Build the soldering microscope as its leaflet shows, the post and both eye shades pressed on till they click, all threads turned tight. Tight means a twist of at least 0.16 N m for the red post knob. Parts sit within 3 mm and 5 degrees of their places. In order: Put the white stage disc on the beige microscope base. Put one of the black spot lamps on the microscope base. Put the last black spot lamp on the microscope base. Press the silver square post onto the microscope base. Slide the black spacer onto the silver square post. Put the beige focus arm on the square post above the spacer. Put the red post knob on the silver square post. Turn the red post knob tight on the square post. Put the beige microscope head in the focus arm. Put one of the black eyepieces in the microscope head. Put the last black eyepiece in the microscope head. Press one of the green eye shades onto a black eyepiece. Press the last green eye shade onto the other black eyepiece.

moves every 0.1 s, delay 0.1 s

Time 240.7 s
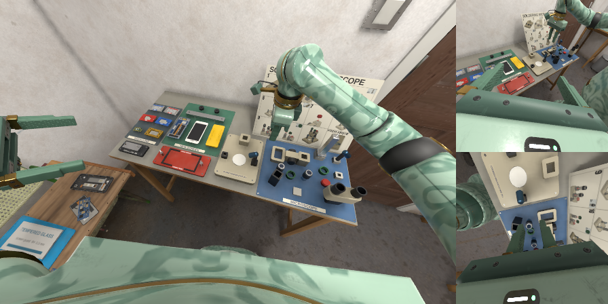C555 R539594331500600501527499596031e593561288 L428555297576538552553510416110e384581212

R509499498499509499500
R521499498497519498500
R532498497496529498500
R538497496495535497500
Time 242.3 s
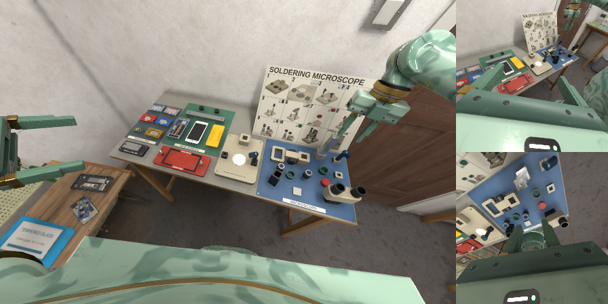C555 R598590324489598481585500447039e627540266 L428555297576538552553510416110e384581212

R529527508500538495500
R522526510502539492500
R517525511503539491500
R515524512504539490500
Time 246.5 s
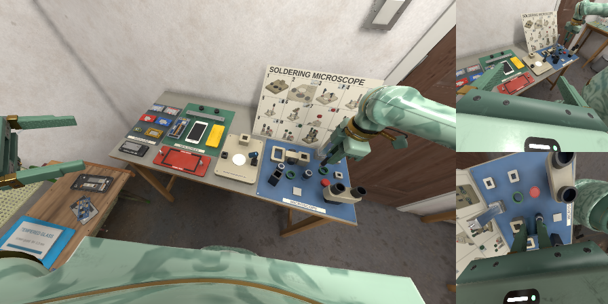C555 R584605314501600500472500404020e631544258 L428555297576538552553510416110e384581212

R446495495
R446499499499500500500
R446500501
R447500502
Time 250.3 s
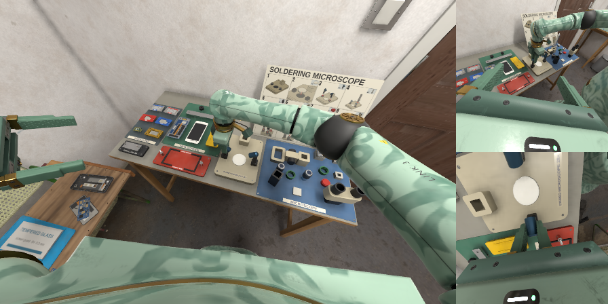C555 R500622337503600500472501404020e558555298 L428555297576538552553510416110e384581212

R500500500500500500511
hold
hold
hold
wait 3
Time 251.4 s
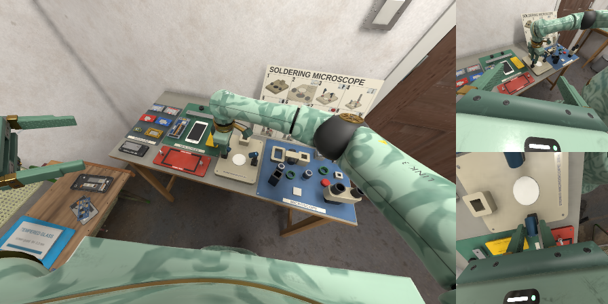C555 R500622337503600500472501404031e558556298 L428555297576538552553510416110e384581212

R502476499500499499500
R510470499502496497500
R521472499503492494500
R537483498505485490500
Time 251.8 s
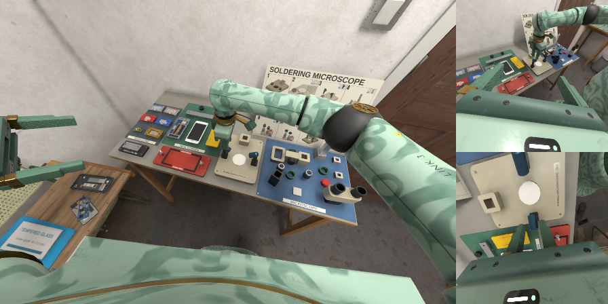C555 R503612337506600503477504403031e561551299 L428555297576538552553510416110e384581212

R550496498507480487500
R556501499508479486500
R557501499507478485505
R557501499507478484500
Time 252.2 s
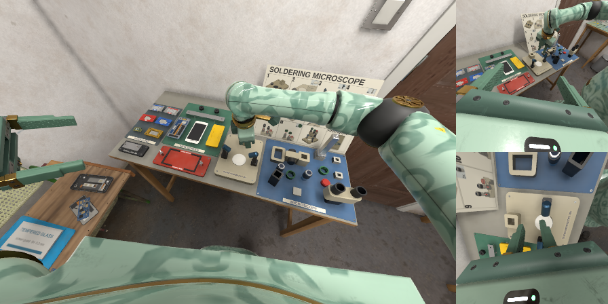C555 R524610336521596517507516402031e576547299 L428555297576538552553510416110e384581212

R556501499508478484500
R556501499508478485500
R555501499508479485500
R555501499508479485500
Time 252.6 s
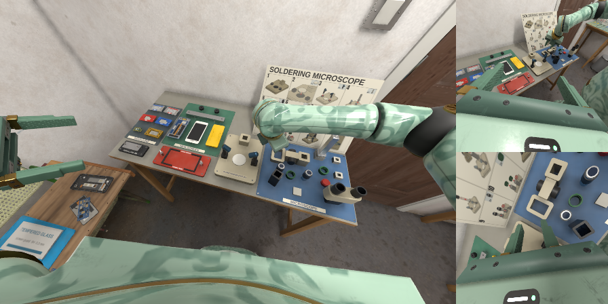C555 R548610336533587537543521412036e594546293 L428555297576538552553510416110e384581212

R554501499508479485500
R553500499508479485500
R554500500508478485504
R553500500508478485500
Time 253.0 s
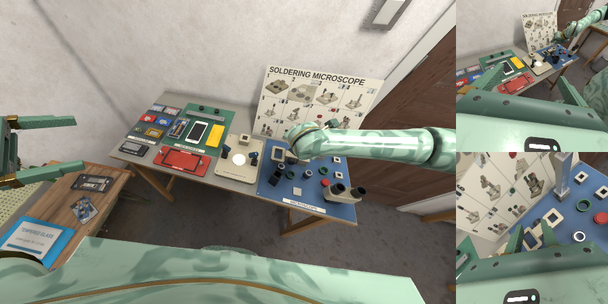C555 R572611335535573558573518434036e614548279 L428555297576538552553510416110e384581212

R551499499509479485500
R547498499508480486500e530488457
R541498499507482487500
R529499499505488491500
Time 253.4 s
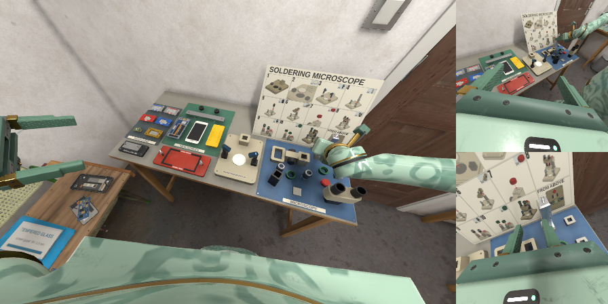C555 R593610335528559576592506462040e629544260 L428555297576538552553510416110e384581212

R518499499503493495500
R509499500502496497500
R504499500
R502500500500499500500
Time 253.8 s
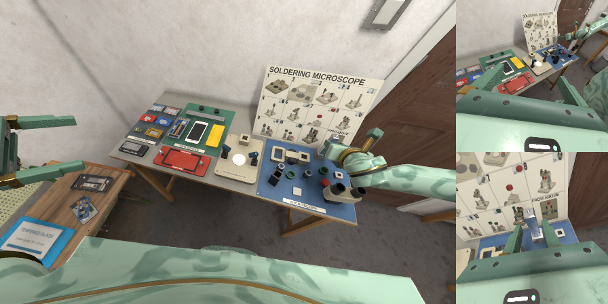C555 R600610334524554581596500472040e634543251 L428555297576538552553510416110e384581212

R501500500500499500500
hold
R500499500
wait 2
R501505505
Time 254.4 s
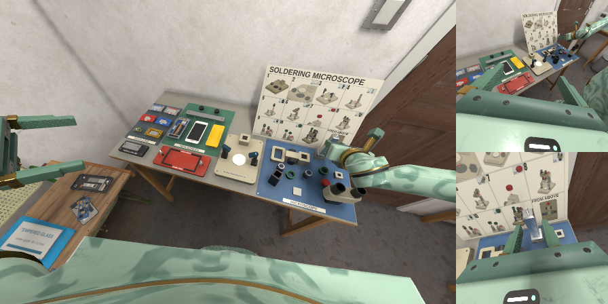C555 R600610335523554581596500473040e634542250 L428555297576538552553510416110e384581212

R502511511
R503515515
R504515515
R503511511
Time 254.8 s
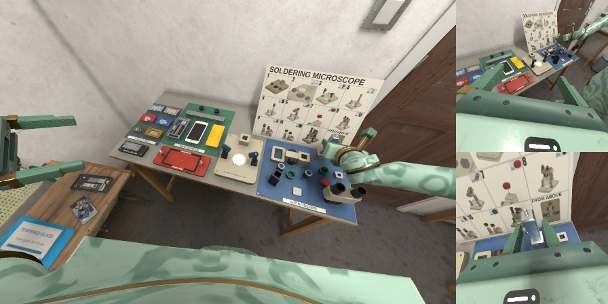C555 R601616340523554581596500473040e633544254 L428555297576538552553510416110e384581212

R502508507
hold
hold
hold
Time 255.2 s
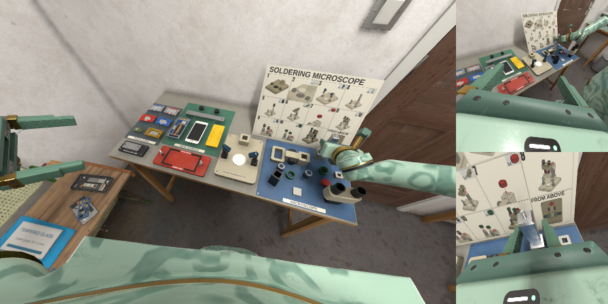C555 R602619342523554581596500473040e631546257 L428555297576538552553510416110e384581212

R500500500500500500460
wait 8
R500500499
hold
hold
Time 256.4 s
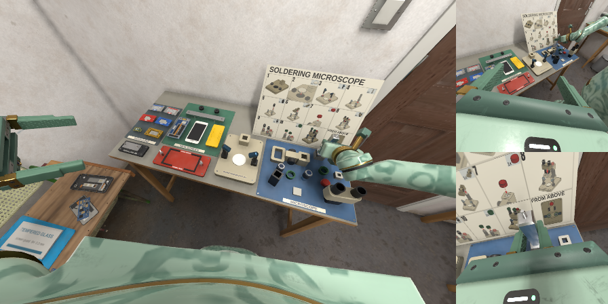C555 R602619342523554581596500473022e631546257 L428555297576538552553510416110e384581212

R500490499
R498479500
R493473502
R484475503
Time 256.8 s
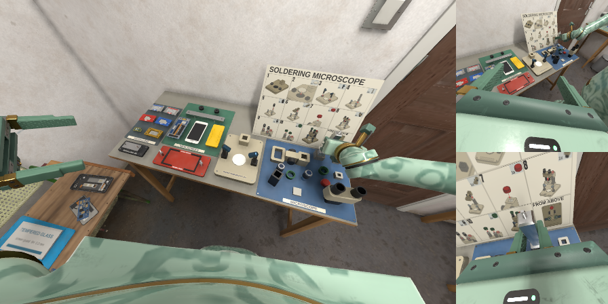C555 R601613342523554581596500473022e632544255 L428555297576538552553510416110e384581212

R469481507e491495519
R456487510e483500531
R451490510e477504536
R449490510e475505535
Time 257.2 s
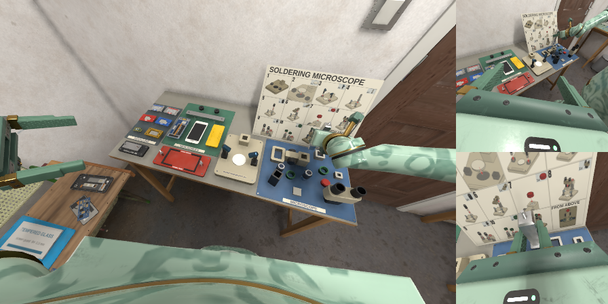C555 R587606346523554581596500473022e628542263 L428555297576538552553510416110e384581212

R449490511e471506535
R450492510e468507533
R449494510e465508531
R449495510e462508530
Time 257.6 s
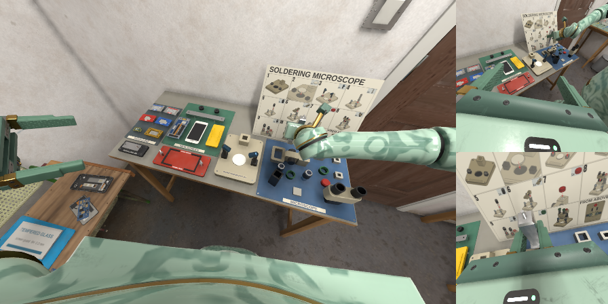C555 R565602351524554581596500472022e616545278 L428555297576538552553510416110e384581212

R449496510e460508527
R449497510e458508524
R449498510e456508521
R450499510e456508518
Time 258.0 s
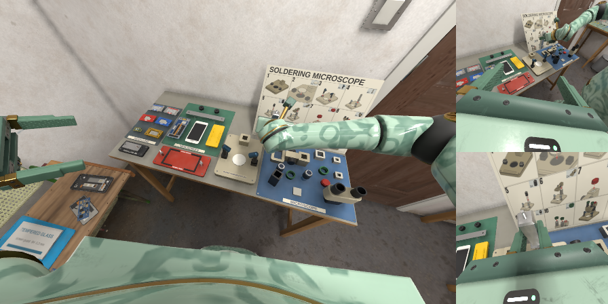C555 R542601356524553581596500472022e598549290 L428555297576538552553510416110e384580212

R453499509e458506514
R460501507
R476504504
R490507502
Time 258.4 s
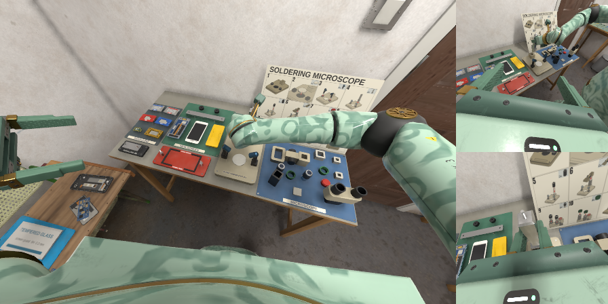C555 R523602359524553581596500472022e579552297 L428555297576538552553510416110e384580212

R498507501
R500504500
R500501499
R500500499
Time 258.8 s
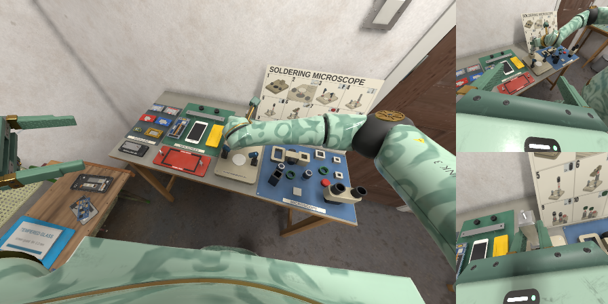C555 R522604360523553581596500473022e576553297 L428555297576538552553510416110e384580212

hold
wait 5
R500500500
R500502500
R499504499500500501500
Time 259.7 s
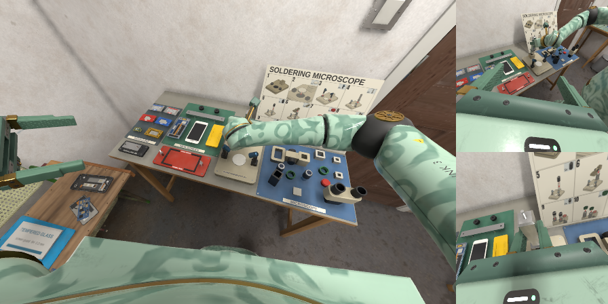C555 R522605360523553581596500473022e576554297 L428555297576538552553510416110e384581212

R499505499
R500505500
R500504500
R500503499
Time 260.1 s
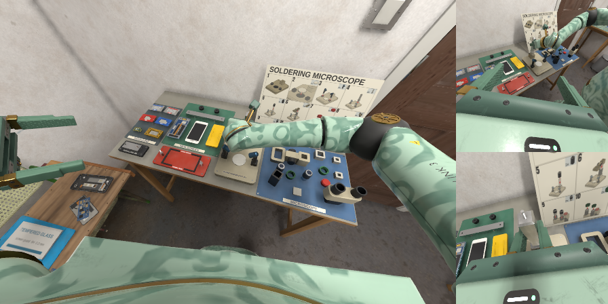C555 R522607360523554581596501473022e576555297 L428555297576538552553510416110e384581212

hold
hold
hold
R500506500
R500512500
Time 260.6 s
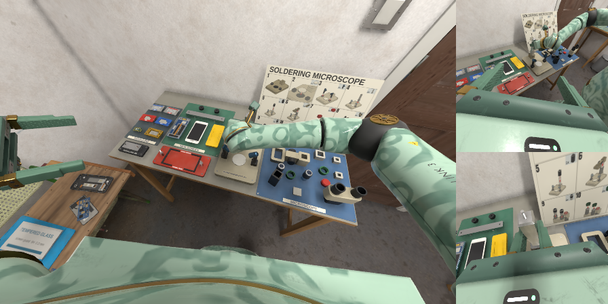C555 R522608360523553581596501473022e575555296 L428555297576538552553510416110e384581212

R500512499
R500507500
R500506499
R500506499
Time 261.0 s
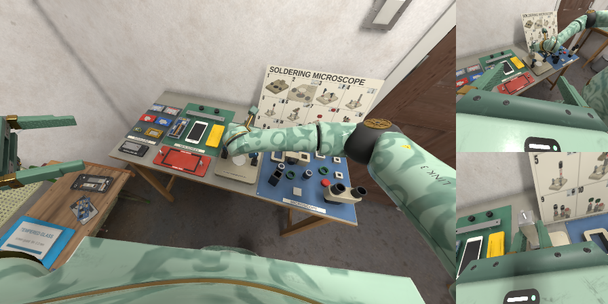C555 R522613360523554581596501473022e574558296 L428555297576538552553510416110e384581212

R501506500
R501508500
R501511500
R501513500
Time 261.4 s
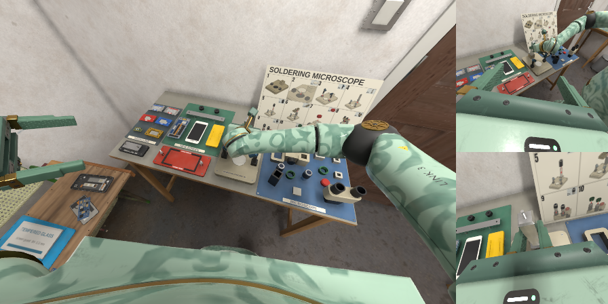C555 R522614361523553582596500473022e574559296 L428555297576538553553510416110e384581212

hold
hold
hold
R501507499
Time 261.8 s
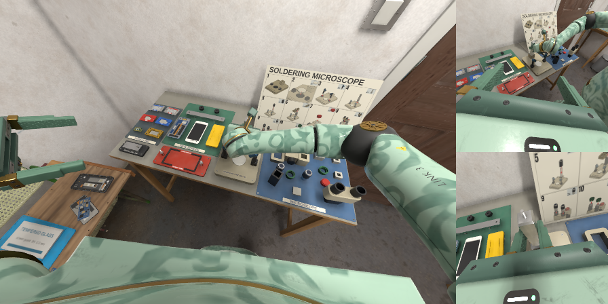C555 R522614361523552582596500473022e573559296 L428555297576538553553510416110e384581212

R501502499
R501500499
R501498499
hold
hold
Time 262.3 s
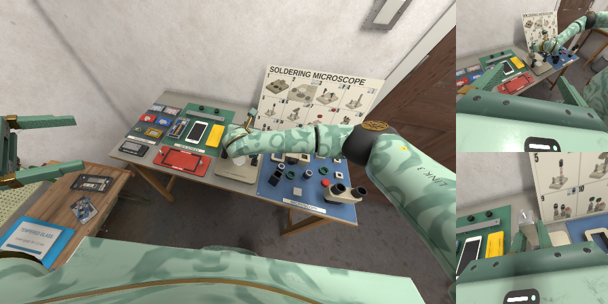C555 R522614360523552582596500473022e574559296 L428555297576538552553510416110e384580212

R501499499499499501510
hold
hold
R500501500499500500500
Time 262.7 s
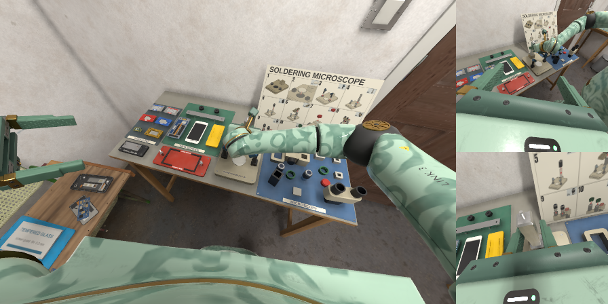C555 R522614360523553582596500473032e574558296 L428555297576538552553510416110e384581212

hold
hold
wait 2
R498491492e502495501
R496481482
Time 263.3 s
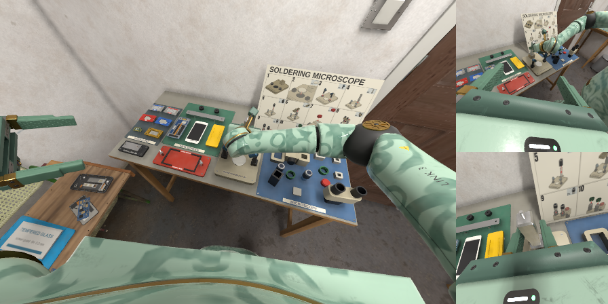C555 R522614360523553581596500473032e574558296 L428555297576538552553510416110e384580212

R499476473499502500500
R505475467497505501512
R516478461494508502500
R526482454491512503500e520505493
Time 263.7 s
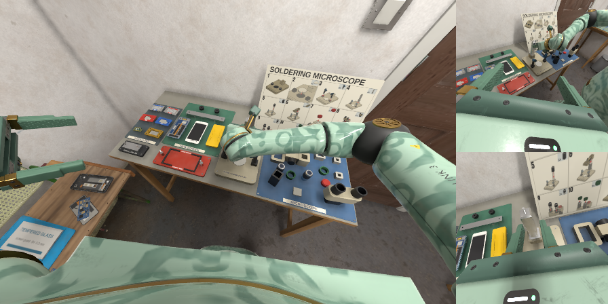C555 R522605350525555579595500470033e578557295 L428555297576538552553510416110e384580211

R530494453490514504500e519506492
R529505453490514505500e518496496
R527518456491514505500e514483501
R527528459491514504508e512484501
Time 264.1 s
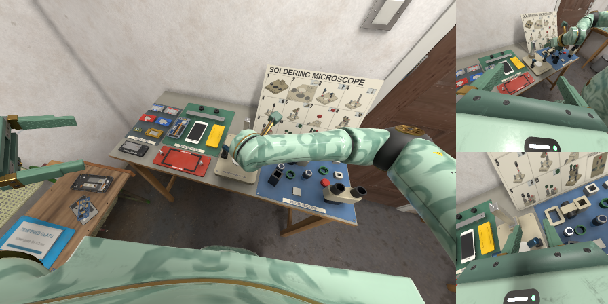C555 R533601330533568566588502453044e587558292 L428555297576538552553510416110e384581212

R525533462492512504500
R521533467493510504500
R515524476495508503500
R508513486497505501500
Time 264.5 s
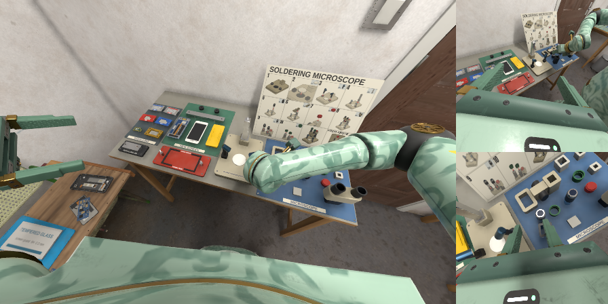C555 R544614313539577551579501439044e593557290 L428555297576538552553510416110e384580212

R504508492
R502505496499501501500
R502502498499501501500
hold
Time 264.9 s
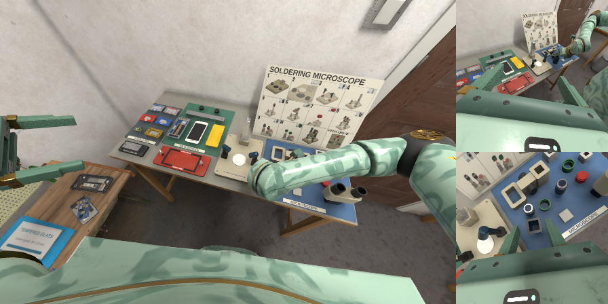C555 R546619309540579548576501435052e595559289 L428555297576538552553510416110e384580212

R500500499
hold
hold
hold
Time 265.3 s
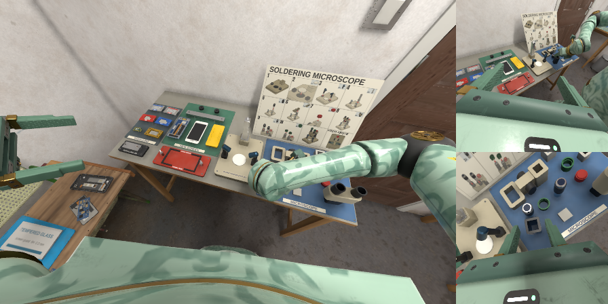C555 R546619309540579547576501435052e595559289 L428555297576538552553510416110e384580212

R503507503
R505515505
R507519507500499499500
R507519507
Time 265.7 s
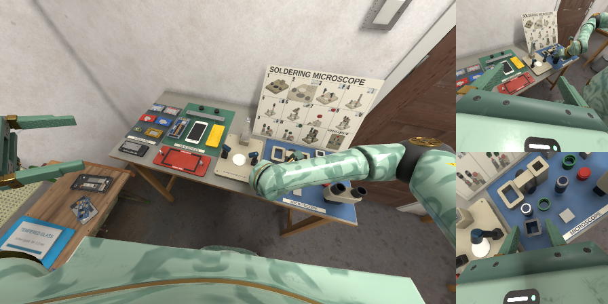C555 R548623310540579547576500435052e596561287 L428555297576538552553510416110e384580212

R506516506
R504511504
R502505502
hold
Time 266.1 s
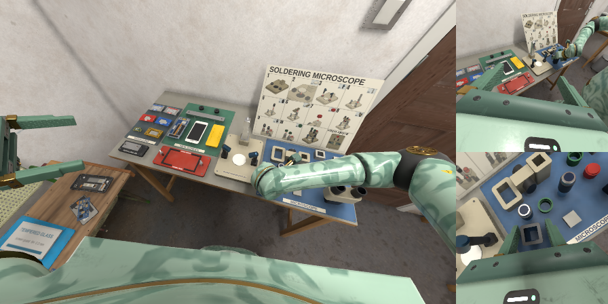C555 R550630313540579547576500435052e597565284 L428555297576538552553510416110e384580212

hold
R499499500500500500460
R500500500500500500460
R500500500500500500460
R500500499500500500490
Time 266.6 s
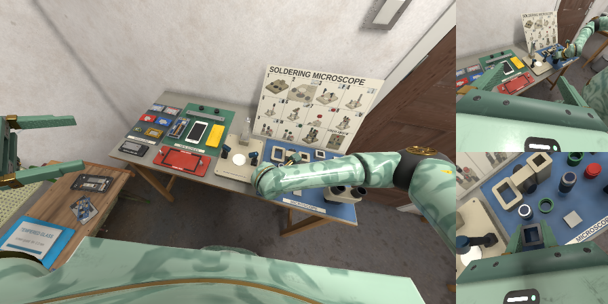C555 R550630313540579547576500435033e597565284 L428555297576538552553510416110e384580212

R500500499500500500490
R500500499500500500490
hold
R500500500
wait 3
R500490500
R499479502
R495470509500498500500
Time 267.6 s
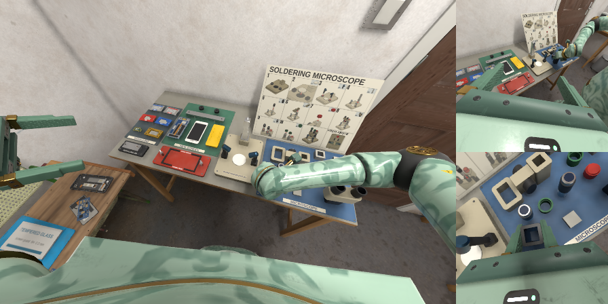C555 R550628313540579547576500435033e597565285 L428555297576538552553510416110e384580212

R490466517500495500500
R487463523500494500500
R485461526500494500500
R484460527500493500500
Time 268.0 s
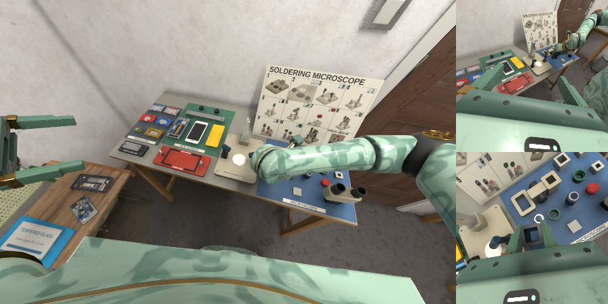C555 R546614320537579549580500440033e597556289 L428555297576538552553510416110e384581212

R483461528501492500500
R483462529501492500500
R482464531500492500500
R480469534500491500500
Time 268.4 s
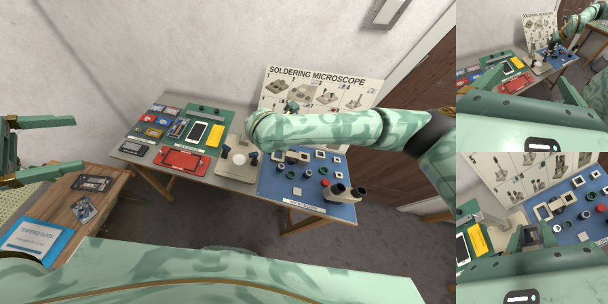C555 R539597332532579553586499449033e593547293 L428555297576538552553510416110e384581212

R479473537501490501500
R478478539501490501500
R477484540501490500500
R479491535501490500500
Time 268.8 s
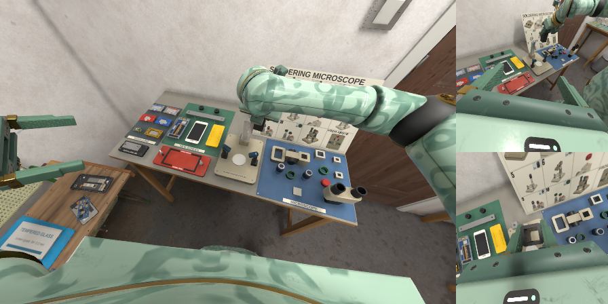C555 R530585348524579556592499461033e586544296 L428555297576538553553510416110e384580212

R483496528501492500500
R490503517501495500500
R496508506
R500509501
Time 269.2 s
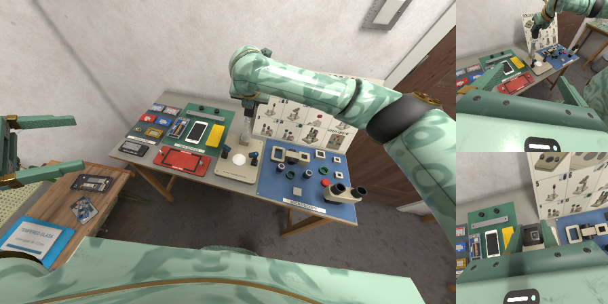C555 R522583361518579559596499472033e578545298 L428555297576538552553510416110e384580212

R501506500
hold
R500501499
hold
